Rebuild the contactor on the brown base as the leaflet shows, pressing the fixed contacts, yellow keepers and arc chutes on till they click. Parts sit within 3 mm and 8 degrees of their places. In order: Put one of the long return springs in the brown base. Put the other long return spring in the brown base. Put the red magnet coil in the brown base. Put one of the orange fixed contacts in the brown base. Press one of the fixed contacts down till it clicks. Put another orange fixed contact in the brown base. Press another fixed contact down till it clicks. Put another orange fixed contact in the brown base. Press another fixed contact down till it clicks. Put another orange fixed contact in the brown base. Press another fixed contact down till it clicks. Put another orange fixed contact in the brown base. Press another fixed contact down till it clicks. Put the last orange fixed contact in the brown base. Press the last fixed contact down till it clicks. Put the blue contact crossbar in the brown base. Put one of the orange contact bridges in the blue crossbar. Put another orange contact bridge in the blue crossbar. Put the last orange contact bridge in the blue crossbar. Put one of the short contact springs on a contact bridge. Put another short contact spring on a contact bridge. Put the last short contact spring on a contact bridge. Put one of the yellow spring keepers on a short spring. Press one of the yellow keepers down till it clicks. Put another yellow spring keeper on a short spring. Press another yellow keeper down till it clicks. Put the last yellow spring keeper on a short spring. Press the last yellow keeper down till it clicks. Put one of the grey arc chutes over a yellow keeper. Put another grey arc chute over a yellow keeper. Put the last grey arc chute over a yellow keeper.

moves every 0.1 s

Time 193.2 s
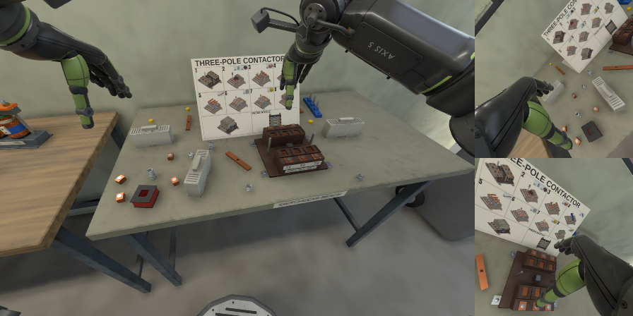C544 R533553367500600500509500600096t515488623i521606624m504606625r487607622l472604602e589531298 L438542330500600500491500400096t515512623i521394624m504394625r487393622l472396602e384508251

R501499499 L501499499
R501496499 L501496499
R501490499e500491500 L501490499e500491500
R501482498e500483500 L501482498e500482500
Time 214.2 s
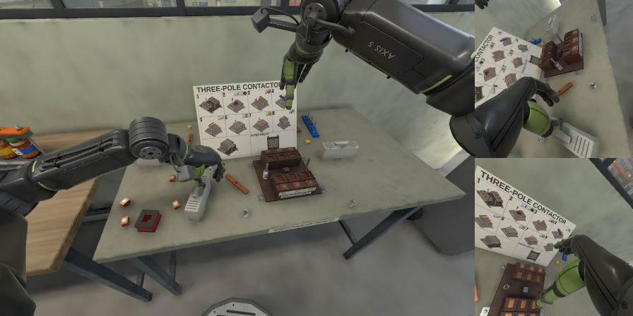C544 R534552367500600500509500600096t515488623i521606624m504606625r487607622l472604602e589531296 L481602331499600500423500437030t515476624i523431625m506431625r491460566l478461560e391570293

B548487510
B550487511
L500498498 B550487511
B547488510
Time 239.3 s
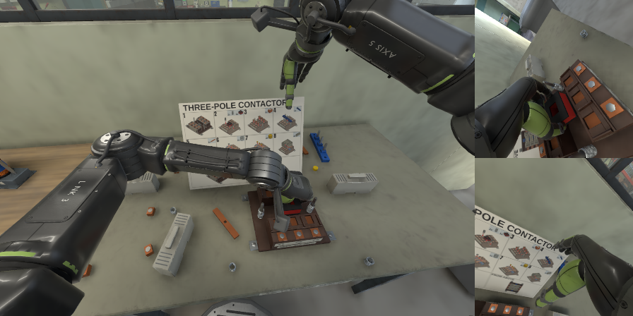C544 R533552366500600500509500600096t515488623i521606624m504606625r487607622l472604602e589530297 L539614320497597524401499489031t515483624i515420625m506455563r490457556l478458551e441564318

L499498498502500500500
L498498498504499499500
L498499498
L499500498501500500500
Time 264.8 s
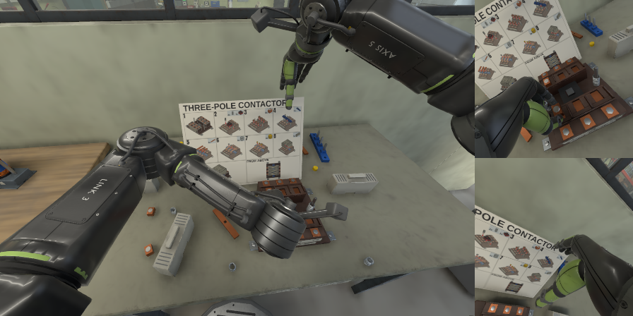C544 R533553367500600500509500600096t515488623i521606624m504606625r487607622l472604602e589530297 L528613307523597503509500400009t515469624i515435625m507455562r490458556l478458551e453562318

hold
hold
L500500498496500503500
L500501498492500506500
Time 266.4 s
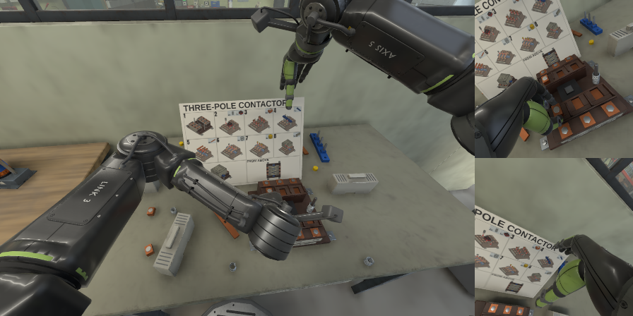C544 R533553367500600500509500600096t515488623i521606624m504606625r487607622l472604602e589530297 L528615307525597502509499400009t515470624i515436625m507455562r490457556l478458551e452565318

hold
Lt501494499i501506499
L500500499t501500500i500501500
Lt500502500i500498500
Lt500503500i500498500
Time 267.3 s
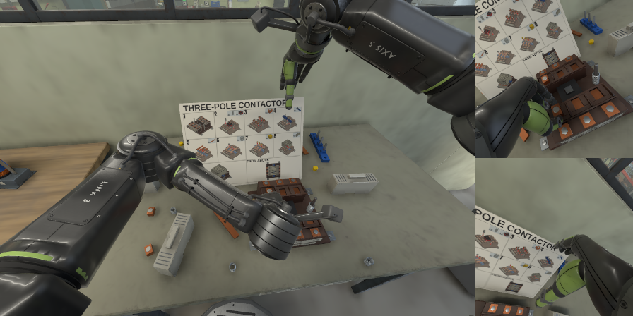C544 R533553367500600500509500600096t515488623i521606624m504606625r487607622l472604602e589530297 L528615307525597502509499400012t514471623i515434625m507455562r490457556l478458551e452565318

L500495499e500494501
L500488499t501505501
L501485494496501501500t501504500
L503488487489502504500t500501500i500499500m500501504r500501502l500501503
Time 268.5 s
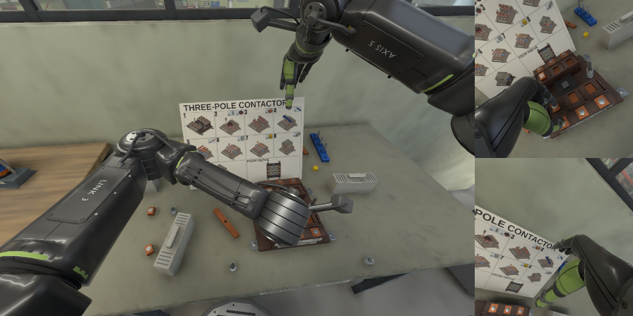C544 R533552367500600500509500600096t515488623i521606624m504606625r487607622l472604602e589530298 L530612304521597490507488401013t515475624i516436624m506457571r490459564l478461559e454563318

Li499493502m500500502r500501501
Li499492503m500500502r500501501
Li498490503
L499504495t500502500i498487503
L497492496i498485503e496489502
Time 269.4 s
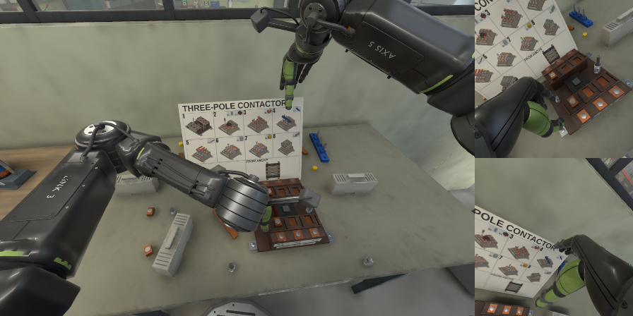C544 R533553367500600500509500600096t515488623i521606624m504606625r487607622l472604602e588530297 L515608305522596486491487401021t515476624i515425626m506457574r490460566l479461559e431558317

L444498509501516495500e410501468
L445498509501517495500e409499454
L445499509500517496500e419496443
L445498509501517496500e428494434
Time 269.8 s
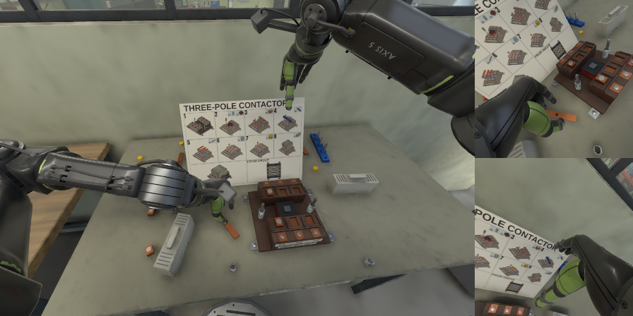C544 R533552367500600500509500600096t515488623i521606624m504606625r487607622l472604602e589530297 L491607309525595480465490407019t515477624i515429626m506457574r490460566l479461560e394557298

L446498509501517496500
L447498510501517496500
L448500506500517496500
L449502500500517496500
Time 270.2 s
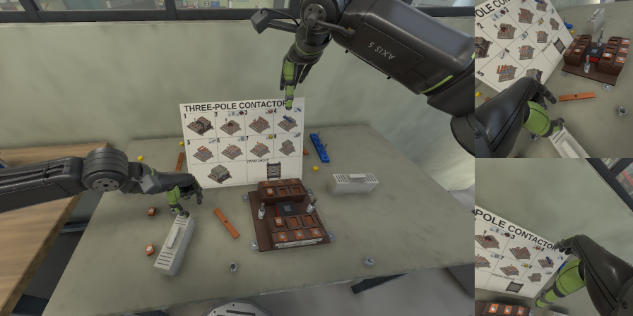C544 R533553367500600500509500600096t515488623i521606624m504606625r487607622l472604602e589531298 L468607313525593475443493418019t515477624i515429626m506457574r490460566l479461560e374556270

L451506491500519496500
L456511478500519495500
L463515469500518495500
L470516465499517497500
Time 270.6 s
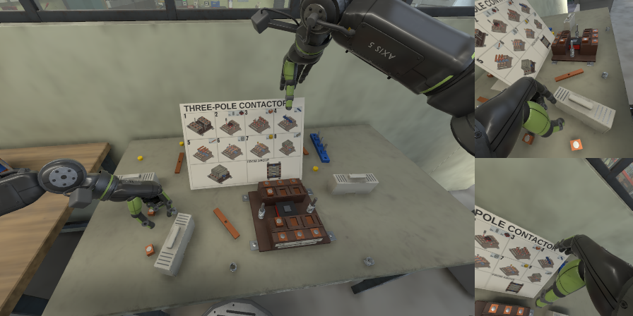C544 R533553367500600500509500600096t515488623i521606624m504606625r487607622l472604602e589531298 L448612305525591468423499437019t515477624i515429626m506457574r490460566l479461560e368555250

L477515468499515498500
L485513478499510498500
L492509487499506499500
L497504494
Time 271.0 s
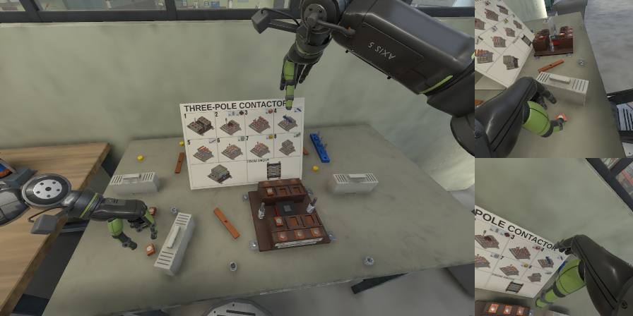C544 R534553367500600500509500600096t515488623i521606624m504606625r487607622l472604602e589531298 L440618295522590463414501450019t515477624i515429626m506457574r490460566l479461560e368554243

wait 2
L501499499
hold
L502499499
hold
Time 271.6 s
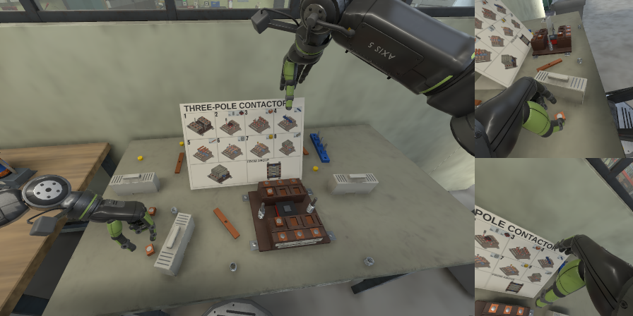C544 R533553367500600500509500600096t515488623i521606624m504606625r487607622l472604602e589531298 L440619295522590463413500450019t515477624i515429626m506457574r490460566l479461560e368554243

L502499499
hold
hold
L501509499500499500500t500498500i500503500
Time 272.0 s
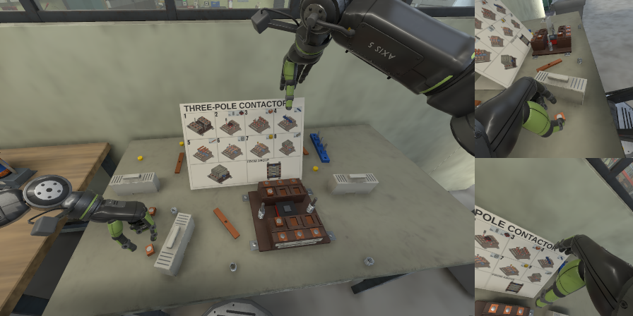C544 R533553367500600500509500600096t515488623i521606624m504606625r487607622l472604602e589531298 L440619295522590463413500450019t515477624i515429626m506457574r490460566l479461560e368554243

L501518499500498500500t500496499i500506499
L500520499t500500499i500502500
L501518499t500500501
L501515499t500501501
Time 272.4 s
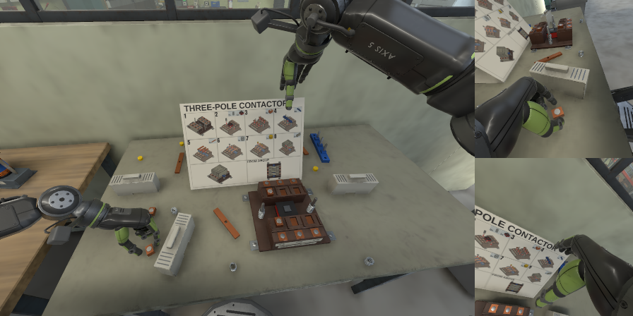C544 R533553367500600500509500600096t515488623i521606624m504606625r487607622l472604602e589531298 L440628295523590463414500449016t515475624i515432626m506457574r490460566l479461560e368555246

L501510500
L501504499
hold
hold
Lt500494500i500506500
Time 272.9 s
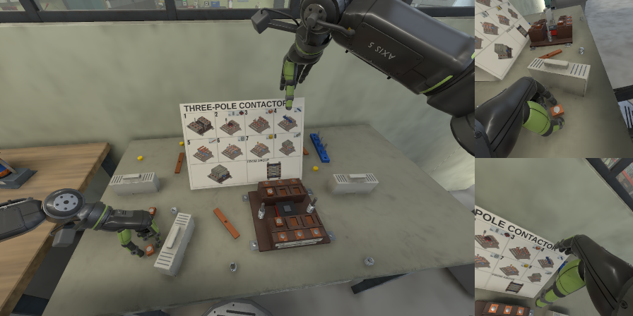C544 R533553367500600500509500600096t515488623i521606624m504606625r487607622l472604602e589531298 L440630295523590463414500449016t515475625i515432626m506457574r490460566l479461560e368555247

hold
Lt500494500i500507500
Lt500494500i501507500
Lt500495500i501507500
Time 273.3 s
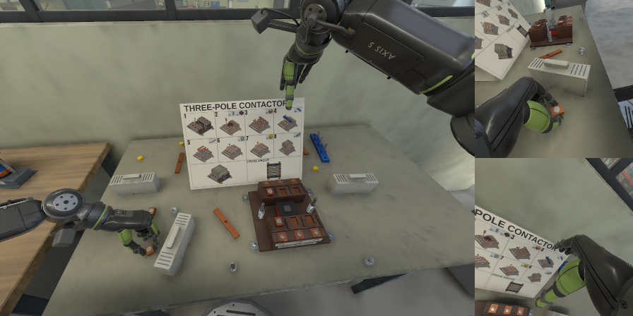C544 R533553367500600500509500600096t515488623i521606624m504606625r487607622l472604602e589531298 L440630295523590463414500449006t515469625i516438626m506457574r490460566l479461560e368555247

Lt500496498i500505498
Lt500491497i501509496m500500498r500500498l500500498
Lt501486495i502513494m500500497r500500497
Lm500500497r500500497l500500497
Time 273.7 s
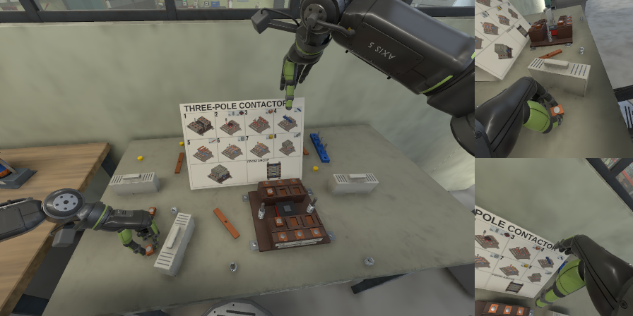C544 R533553367500600500509500600096t515488623i521606624m504606625r487607622l472604602e589531298 L440630295523590463414500449005t515468624i516440625m506456572r490460564l479461558e368555247

Lt502486496i502513496m500500497r500500497
Lt502487496m500500497r500500497l501499498
Lm500500497r500500497l501499498
hold
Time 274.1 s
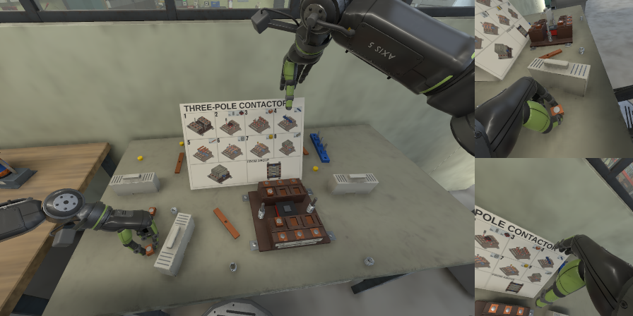C544 R533553367500600500509500600096t515488623i521606624m504606625r487607622l472604602e589531298 L440630295523590463414500449005t515468624i516440626m507456568r490460561l479460555e368555247

L501496499m500500497r500499497l500500498
L501485499
L500470499m500500497r500499498l500500498
L501455498e499498484
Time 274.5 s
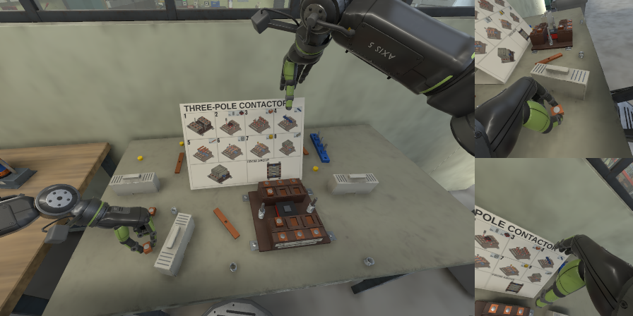C544 R533553367500600500509500600096t515488623i521606624m504606625r487607622l472604602e589531298 L440624295523590463414500448005t515468624i516440626m507456565r490459558l479460553e368554244

L501444498m500499498r500499498l500499498e498499483
L501440498e499500487
L501439499e500500494
L501441499m500500499r499499499l500499500e500502500
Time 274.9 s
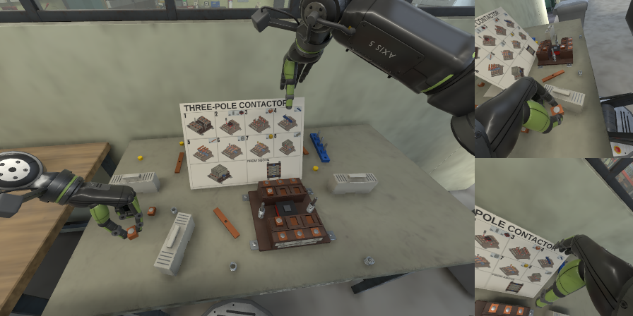C544 R533552367500600500509500600096t515488623i521606624m504606625r487607622l472604602e589530298 L440598295522590464414500448005t515468624i516440626m507455563r490458556l478459551e368554239

L501441499
L501440498
L502440498
L503440499
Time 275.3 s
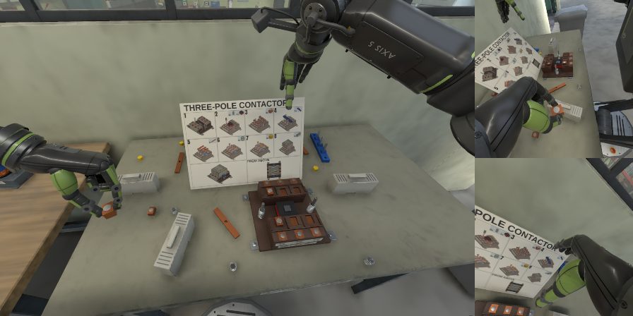C544 R533553367500600500509500600096t515488623i521606624m504606625r487607622l472604602e589530298 L440572294522590464414500448005t515468624i515440626m507455563r490457556l478458551e368553243

L507443501499501499500
L522453507499502500500
L538466515500504500500
L550482520500505500500
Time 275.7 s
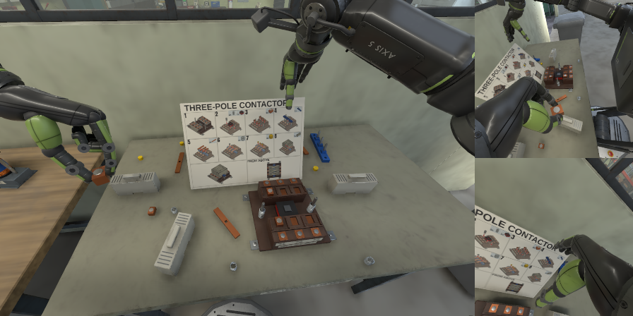C544 R534552367500600500509500600096t515488623i521606624m504606625r487607622l472604602e590530298 L449551298521590463413500451005t515468624i515440626m507455563r490457556l478458551e371548262

L555495521500505500500e523484553
L556501521500506500500e526486549
L555504521500506499500e531489548
L554510521500505499500e535492545
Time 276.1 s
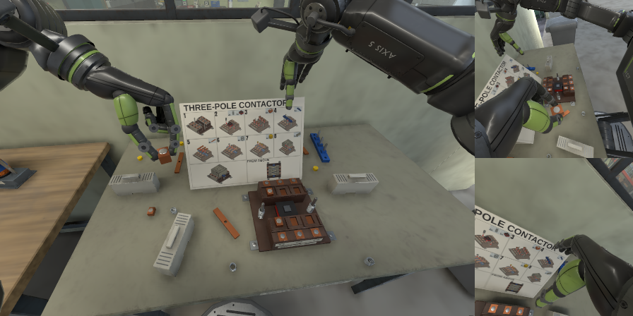C544 R533553367500600500509500600096t515488623i521606624m504606625r487607622l472604602e589530297 L473551308517590460409499460005t515468624i515440626m507455563r490457556l478458551e383542285

L553515521501505500500
L551522520501505500500
L548528519500505500500
L546535518501506499500
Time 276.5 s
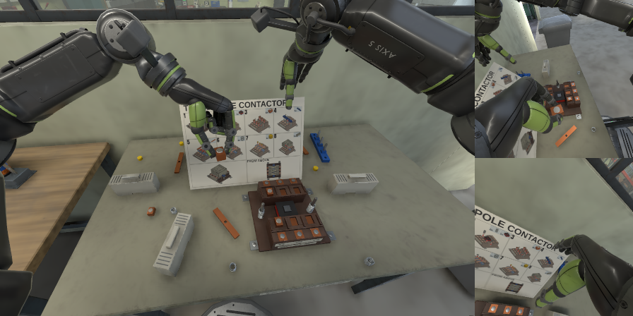C544 R533552367500600500509500600096t515488623i521606624m504606625r487607622l472604602e589530297 L495560317513590458405499467005t515468624i515440626m507455563r490457556l478458551e400542302

L542539517501506499500e534513524
L538542515501505500500
L536544514501505500500
L536546514501505499500
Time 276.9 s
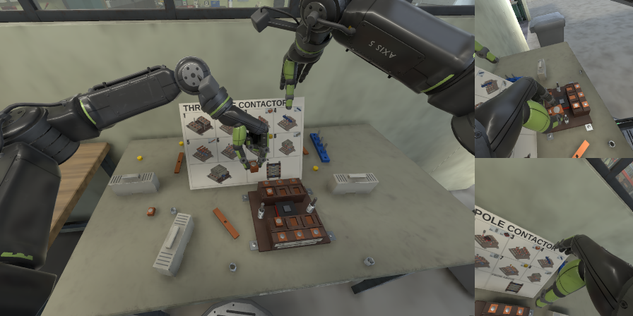C544 R533552366500600500509500600096t515488623i521606624m504606625r487607622l472604602e589530297 L512578324509590458403499476005t515468624i515440626m507455563r490457556l478458551e415549312

L536545515501505499500
L536545515501505500500
L536545514501505500500e544523509
L534542513501505499500e542521505
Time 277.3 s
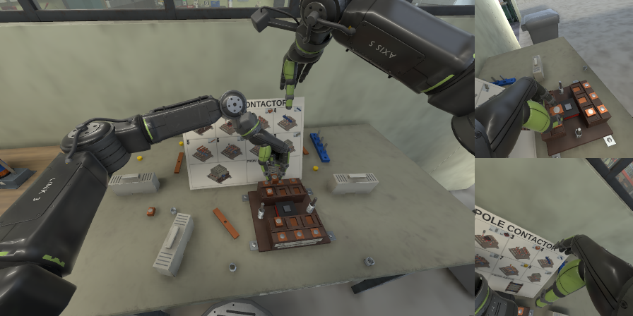C544 R533553366500600500509500600096t515488623i521606624m504606625r487607622l472604602e589530297 L529598330506590457401499484005t515468624i515440626m507455563r490457556l478458551e433560317

L529539512501504499500e539520502
L518531508501503500500
L508522503
L501511501
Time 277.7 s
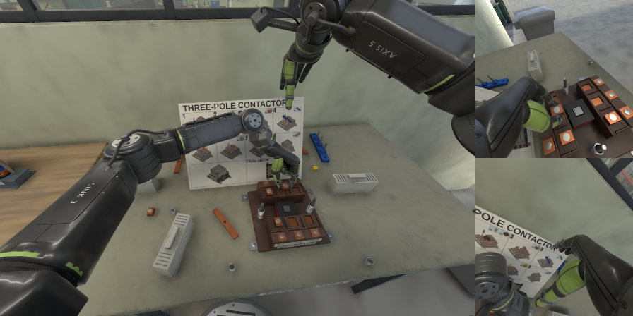C544 R533553366500600500509500600096t515488623i521606624m504606625r487607622l472604602e588530297 L538612334504590457401499489005t515468624i515440626m507455563r490457556l478458551e446567317

hold
L498500499
hold
L499499499501500500500
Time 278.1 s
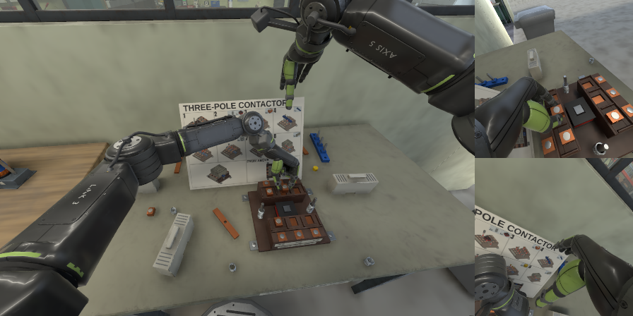C544 R533553366500600500509500600096t515488623i521606624m504606625r487607622l472604602e589530297 L538613334504590457401499489005t515468624i515440626m507455563r490457556l478458551e446567317

L499500498505499505500
L499501497509497509500
L500501497508498508500
L500501498505499505500
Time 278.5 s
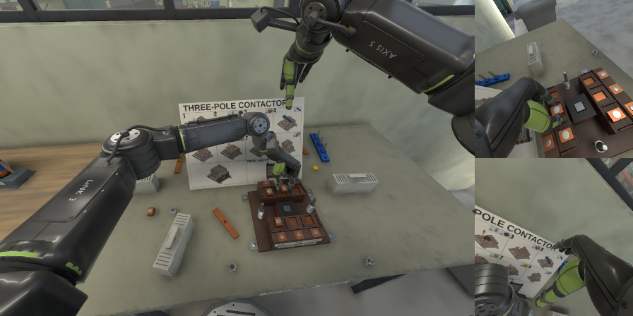C544 R533553366500600500509500600096t515488623i521606624m504606625r487607622l472604602e589530297 L537614334496594466401491486005t515468624i515440626m507455563r490457556l478458551e446563318

L501501498503500502500
L501500497
L501499496
L501499497499500500500
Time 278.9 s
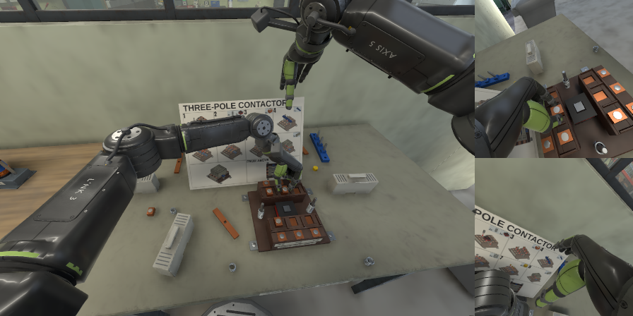C544 R533553366500600500509500600096t515488623i521606624m504606625r487607622l472604602e589530297 L538615333494595469402490486005t515468624i515440626m507455563r490457556l478458551e447562318

L499500499496500497500
L498502500493500494500
L497502501493500493500
L497502501494500494500
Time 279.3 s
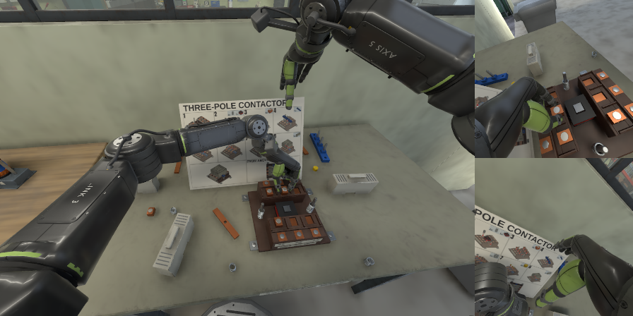C544 R533553366500600500509500600096t515488623i521606624m504606625r487607622l472604602e589530297 L538615333501592461401495487005t515468624i516440626m507455563r490457556l478458551e446567317

hold
L499500499
hold
hold
Lt502490497i501510497
